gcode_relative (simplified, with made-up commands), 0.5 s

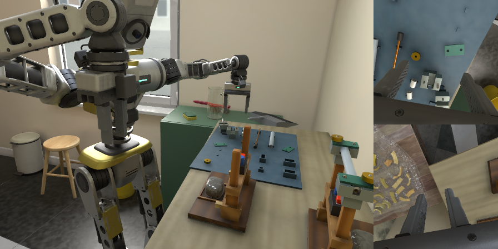R 403 -330 342, 0 0 -100, -20 98 0, 29. L 274 425 191, 0 0 -100, -91 -42 0, 81. Base. Camera 790 -615 532, -57 75 -34, 79 61 2

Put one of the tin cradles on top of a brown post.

T2 G91 G1 X-44.4 Y74.4 Z-49.5 A-0.1 B0.4 C1.2 S80.6
